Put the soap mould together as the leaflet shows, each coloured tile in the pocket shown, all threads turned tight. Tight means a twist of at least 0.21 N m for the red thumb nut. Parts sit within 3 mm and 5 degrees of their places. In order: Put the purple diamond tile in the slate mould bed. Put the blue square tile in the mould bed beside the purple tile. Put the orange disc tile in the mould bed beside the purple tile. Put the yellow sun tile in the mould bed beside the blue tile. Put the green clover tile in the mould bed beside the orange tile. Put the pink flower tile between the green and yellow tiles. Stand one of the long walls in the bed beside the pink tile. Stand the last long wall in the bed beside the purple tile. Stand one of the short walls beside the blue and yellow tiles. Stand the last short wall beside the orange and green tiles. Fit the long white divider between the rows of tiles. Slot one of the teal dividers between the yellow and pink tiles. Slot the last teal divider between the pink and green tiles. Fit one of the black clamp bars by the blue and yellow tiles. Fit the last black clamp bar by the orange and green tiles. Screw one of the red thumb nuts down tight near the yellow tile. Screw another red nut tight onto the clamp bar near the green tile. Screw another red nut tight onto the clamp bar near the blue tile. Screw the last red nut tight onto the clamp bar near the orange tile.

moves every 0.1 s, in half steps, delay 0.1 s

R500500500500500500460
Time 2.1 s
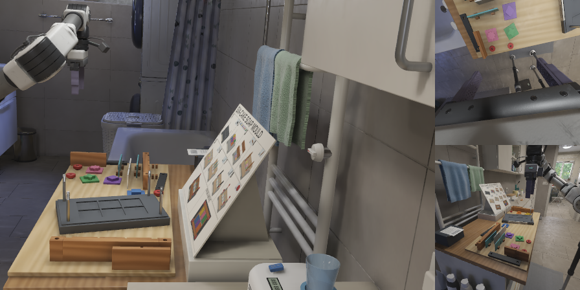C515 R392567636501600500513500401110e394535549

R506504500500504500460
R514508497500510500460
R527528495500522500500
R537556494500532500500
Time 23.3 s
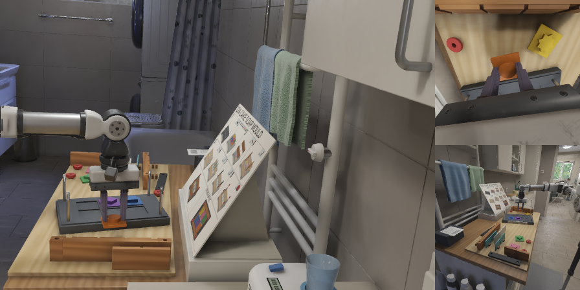C515 R444625527501600499406501465032e355565503

R461490554
R471494541
R475496537
R468496547
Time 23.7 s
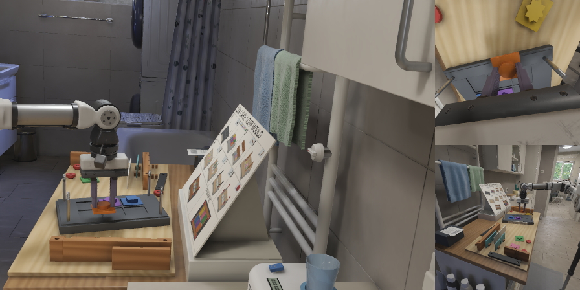C515 R435623539501600500406501465032e352562502

R457496564500498500500
R451498570
R453504568
R461514557
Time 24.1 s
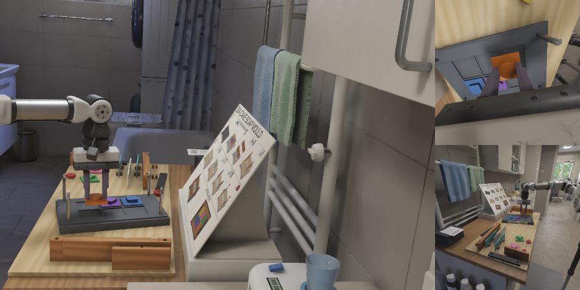C515 R427622551501600499407501464032e350560502

R469520546
R479526530
R489526517
R494518506
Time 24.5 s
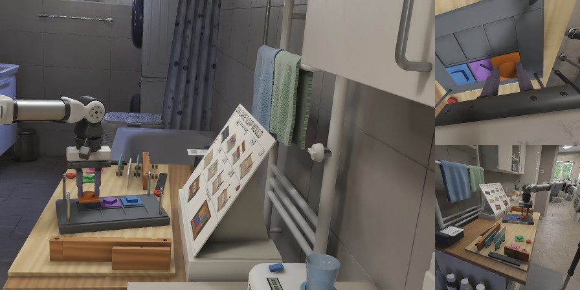C515 R421626561501600500407501464032e351561502

hold
R500500500
hold
R500500500
R500506500
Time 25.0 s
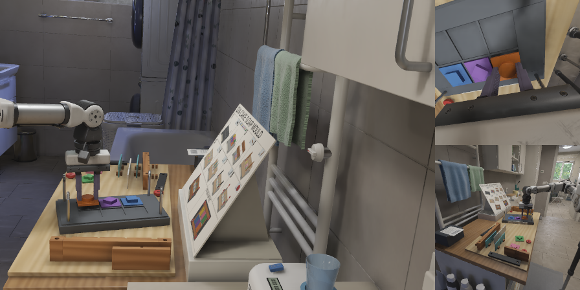C515 R420628562501600500407501464032e351562502

R500510500
R500512500
R500510500
R500508500
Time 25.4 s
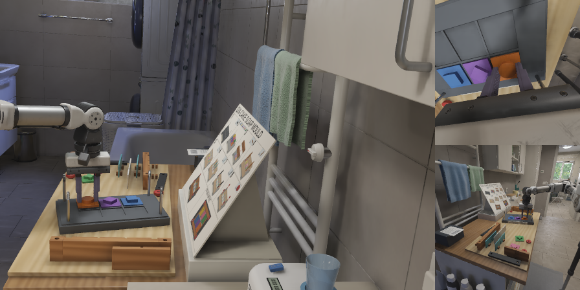C515 R420630562501600500407501464032e351562502

R500506500
hold
hold
R500500500500500500510
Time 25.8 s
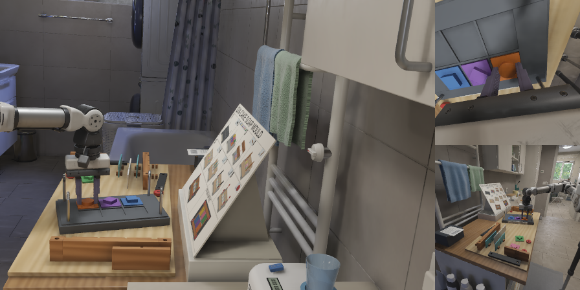C515 R420631562501600500407501464032e351563502

hold
hold
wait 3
R500498500
R501482499
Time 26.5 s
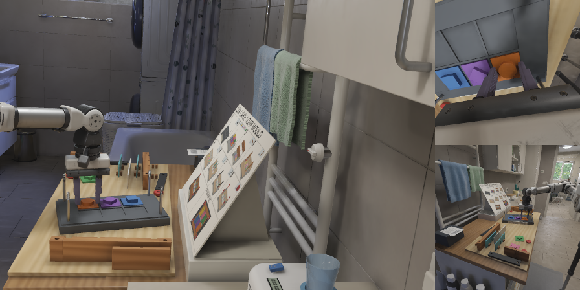C515 R420631562501600500407501464042e351563502

R500462497
R501448493500502500500
R501442487500502500506
R503442477500504500500
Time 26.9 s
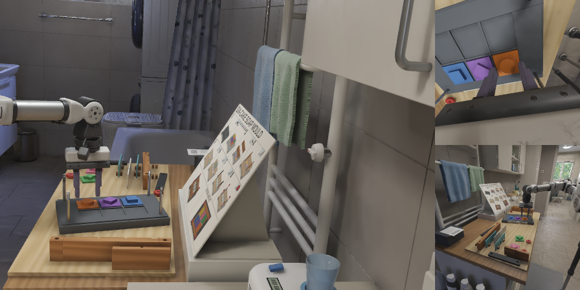C515 R420625561501600500407501464042e350560502

R504446470500504500500
R507456462500506500500
R507464456500506500500
R506472448500508500500
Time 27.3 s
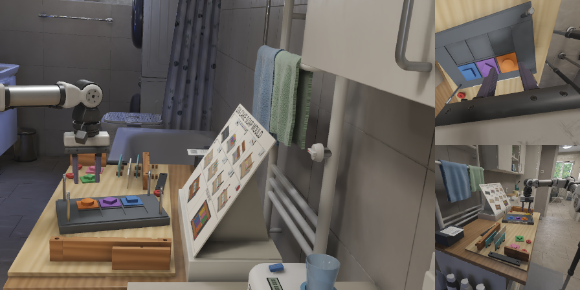C515 R421613555501600500406501467042e346555502

R508476441500510500500
R509484436499510501500
R509490439499510501500
R508496449500508500500
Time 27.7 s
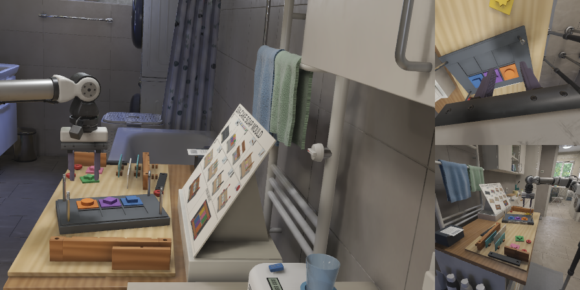C515 R422608543501600500404501473048e341554501

R505500458500506500500
R505504452500506500500
R509508442500508500500
R509516439500510500500
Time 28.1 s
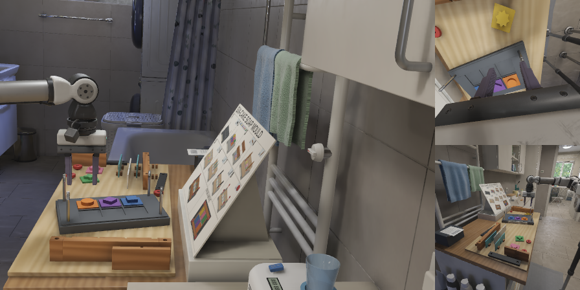C515 R424608533501600500402501478048e338555501

R509522442500510500500
R508530449499508499500
R507534456499506499500
R505542463499506501500
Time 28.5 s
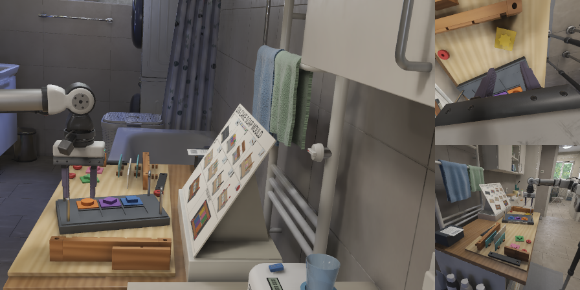C515 R426612521501600500401501485048e337558500

R505550469500506500500
R503558477
R501560484499502499500
R501554490
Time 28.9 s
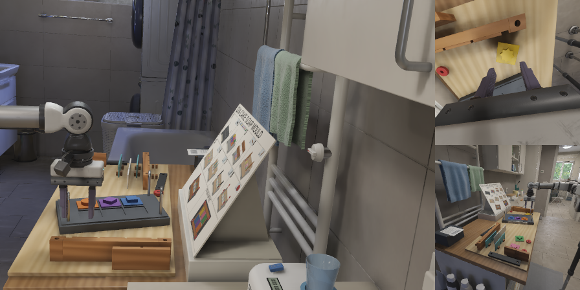C515 R426622514501600500401501488048e336563499

R501544496
R500526500
hold
R500500500
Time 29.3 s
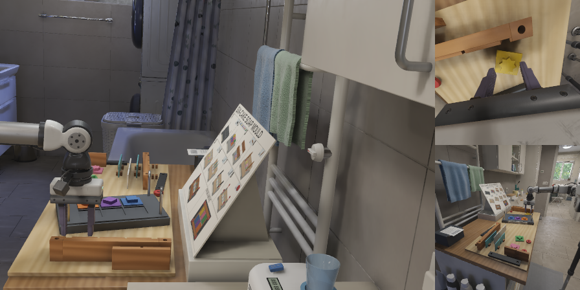C515 R426632513501600499401501489048e336568498

hold
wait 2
R500510500
R499520499
R499526499
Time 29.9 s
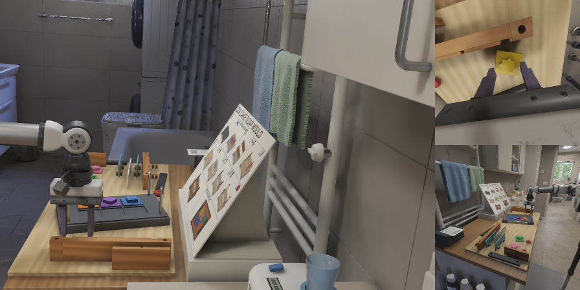C515 R426632513501600499401501489048e336568498

R500522500500502500500
hold
R500504500
hold
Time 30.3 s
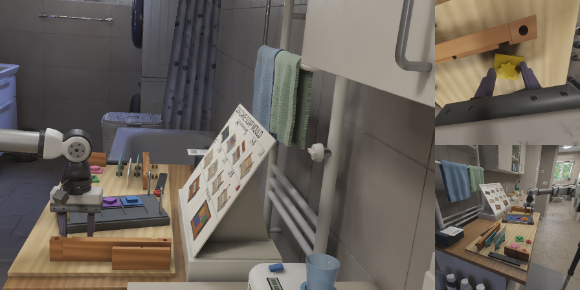C515 R426637513501600499401501490048e337570498

R500500500500500500460
R500500500500500500460
R500500500500500500460
hold
R500500500500500500464
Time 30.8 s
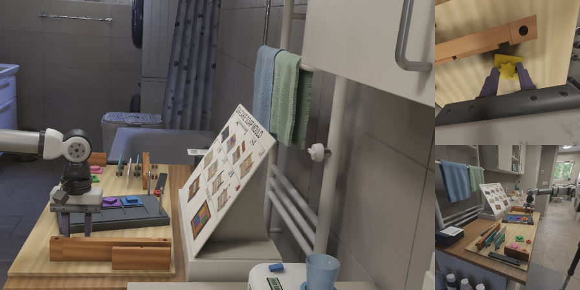C515 R426637513501600499401501490034e336570498

hold
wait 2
R501484501
R501468504500498500500
R509458514500494500500
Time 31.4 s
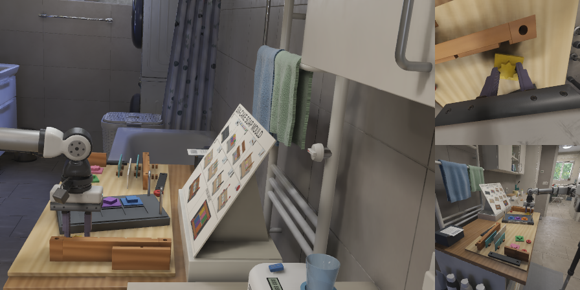C515 R427635513501600499401501490034e337570498

R516458527500488500500
R525464541500482500500
R532470553500478500500
R539476566500472500500
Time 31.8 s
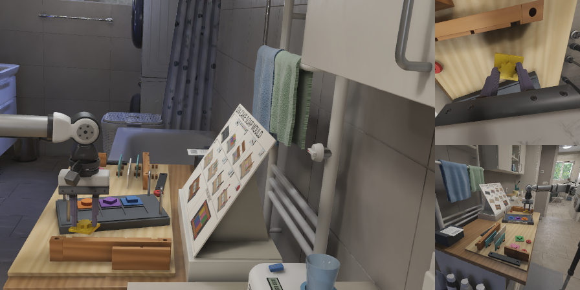C515 R430627520501600499402501480034e340566499

R543482573500470500500
R538490567501472501500
R532494556501478501500
R527498546500482500500
